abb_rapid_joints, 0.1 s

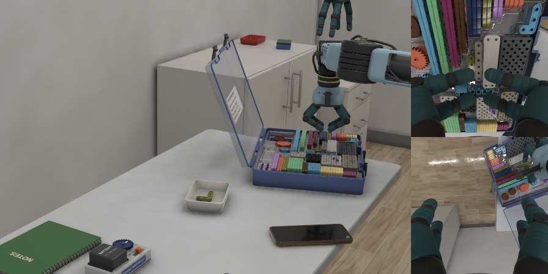R joints 117 25 -94 57 -74 110 127, 558 -193 1092, 0 0 -100, 6 100 0, 112, tips 19 -66 131, 19 66 131, -19 66 131, -19 -66 131. L joints 94 9 -100 74 97 -82 83, 499 -9 838, -2 0 -100, -95 -32 2, 10, tips 19 13 110, 19 -13 109, -19 -13 109, -19 13 109. Torso joints 600. Camera -76 1718 1413, 46 -83 -32, -87 -49 2
T_ROB_R: MoveAbsJ [117.0,25.0,-93.9,56.6,-73.6,109.7,127.2], vmax, fine, tool0;
T_ROB_R: g_MoveTo 111.7;
T_ROB_R: Set_thumb [18.6,-65.8,131.2];
T_ROB_R: Set_index [18.6,65.7,131.2];
T_ROB_R: Set_middle [-18.6,65.7,131.2];
T_ROB_R: Set_ring [-18.6,-65.7,131.2];
T_ROB_L: MoveAbsJ [93.7,9.1,-100.4,74.4,97.1,-81.8,82.8], vmax, fine, tool0;
T_ROB_L: g_MoveTo 10.4;
T_ROB_L: Set_thumb [18.6,13.2,109.6];
T_ROB_L: Set_index [18.6,-13.4,109.4];
T_ROB_L: Set_middle [-18.6,-12.9,109.2];
T_ROB_L: Set_ring [-18.6,12.7,109.2];
Set_torso [600.2];

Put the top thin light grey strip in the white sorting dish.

T_ROB_R: MoveAbsJ [116.9,24.9,-93.9,56.5,-73.6,109.7,127.2], vmax, fine, tool0;
T_ROB_L: MoveAbsJ [90.3,11.7,-97.9,73.0,99.7,-78.7,77.7], vmax, fine, tool0;
T_ROB_L: g_MoveTo 10.0;
T_ROB_L: Set_index [18.6,-13.5,109.3];
T_ROB_L: Set_middle [-18.6,-12.5,108.8];
T_ROB_L: Set_ring [-18.6,12.6,109.3];
